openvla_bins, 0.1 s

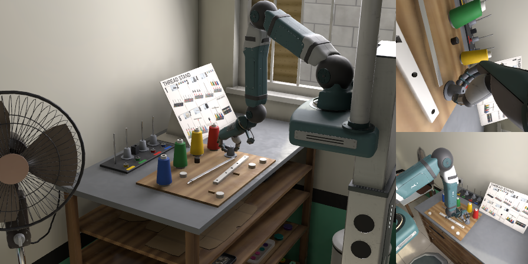R 129 65 2186, 14 65 75, -96 -10 27, 24, tips 15 26 124, 24 65 125, 6 65 126. Base. Camera 846, 0 -94 -34

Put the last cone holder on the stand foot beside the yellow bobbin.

128 128 128 128 128 128 13 130 140 123 127 123 126 127 123 125 128 128 128
